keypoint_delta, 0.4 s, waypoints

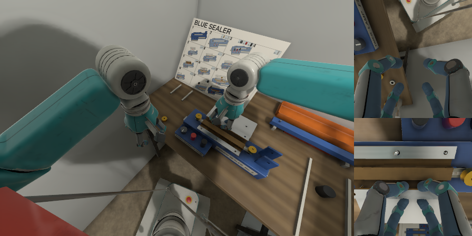R 169 376 245, 2 100 1, -9 0 100, 24, tips 0 -18 122, 18 0 122, 0 19 123, -19 0 122. L -91 333 176, -1 100 0, -11 -1 -99, 48, tips 0 31 123, 31 0 123, 0 -31 123, -31 0 123. Base. Head 20 55. Camera 455, 0 82 57, 100 0 0

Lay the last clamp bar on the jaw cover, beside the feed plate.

R500510500500499516502499485t500510496i487498494m500487494r513498494 L500500500499500496500500505t500500500i501500500m500499500r500500500 B500500500
